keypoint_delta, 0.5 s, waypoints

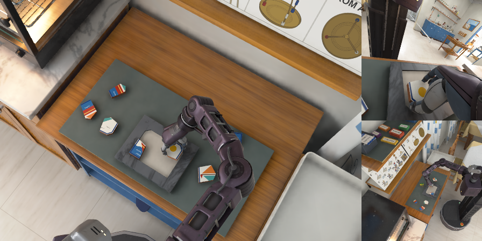R 15 1337 426, 8 97 -22, -95 0 -31, 31, tips 13 10 105, 13 70 105, 5 38 53, -9 35 47, -18 35 43. Base. Camera 1402, 2 93 37, 100 -3 0

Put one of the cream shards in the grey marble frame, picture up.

R500518500485500495515500505t500514498i501486499m500500500r500500500l500500500 B500500500
